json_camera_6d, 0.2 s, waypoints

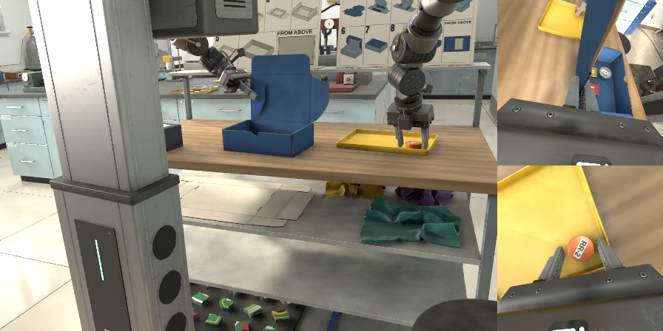R 466 -63 1170, 30 77 56, 76 15 -63, 58. L 23 -231 1368, 71 64 -29, -55 23 -81, 6. Base. Camera 331, -5 -95 -29
{"right": {"position": [0.466, -0.063, 1.170], "rotation": [0.571, -0.614, 0.545, 0.763, 0.152, -0.628], "gripper": 0.058}, "left": {"position": [0.023, -0.231, 1.368], "rotation": [0.448, -0.732, -0.514, -0.545, 0.232, -0.806], "gripper": 0.006}, "base": [0.000, 0.000, 0.000]}

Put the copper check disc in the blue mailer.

{"right": {"position": [0.461, -0.082, 1.165], "rotation": [0.571, -0.614, 0.545, 0.763, 0.152, -0.628], "gripper": 0.034}, "left": {"position": [0.023, -0.231, 1.368], "rotation": [0.449, -0.729, -0.517, -0.548, 0.233, -0.804], "gripper": 0.000}, "base": [0.000, 0.000, 0.001]}
